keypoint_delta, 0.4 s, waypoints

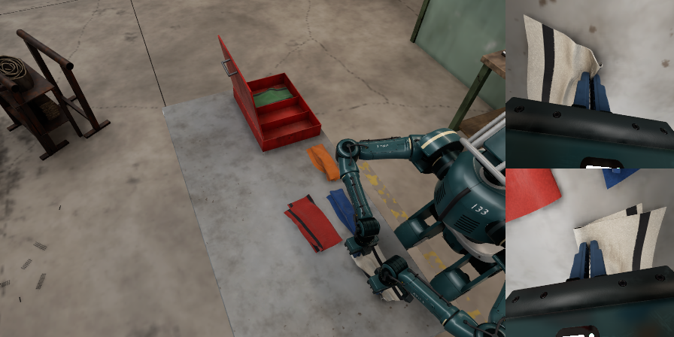R 367 1303 607, 1 100 0, 94 -1 34, 4. L 423 1305 464, 0 100 1, -94 0 -33, 4. Base. Camera 1319, -2 78 62, 100 3 0

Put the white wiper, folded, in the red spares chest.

R483489495504502501534495512 L500501500496500499504500502 B500500500
